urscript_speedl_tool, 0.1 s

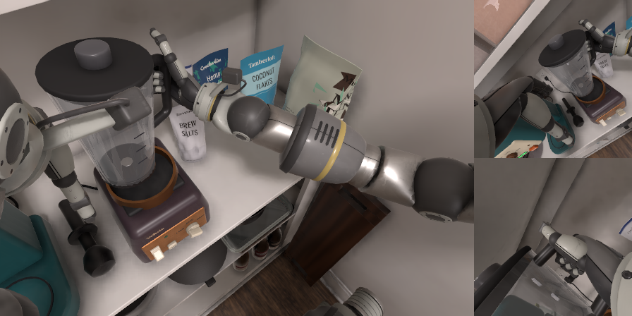R -165 296 368, -92 -25 -29, -31 3 95, 0, tips 68 67 60, 17 35 54, 4 35 54, -8 32 50, -22 32 83. L -169 254 154, 0 100 0, 61 0 -79, 81, tips 13 10 103, 18 -89 104, 3 -89 105, -11 -90 102, -24 -88 86. Camera 652, 1 82 58, 100 -1 0

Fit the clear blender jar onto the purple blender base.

speedl(in_tool([0.000, 0.000, 0.000, 0.00, 0.00, 0.00]), a=5) # right
rq_move(255) # right
set_thumb([0.000, 0.000, 0.000]) # right
set_index([0.000, 0.000, 0.000]) # right
set_middle([0.000, 0.000, 0.000]) # right
set_ring([0.000, 0.000, 0.000]) # right
set_little([0.000, 0.000, 0.000]) # right
speedl(in_tool([0.000, 0.000, 0.000, 0.00, 0.00, 0.00]), a=5) # left
rq_move(0) # left
set_thumb([0.000, 0.000, 0.000]) # left
set_index([0.000, 0.000, 0.000]) # left
set_middle([0.000, 0.000, 0.000]) # left
set_ring([0.000, 0.000, 0.000]) # left
set_little([0.000, 0.000, 0.000]) # left
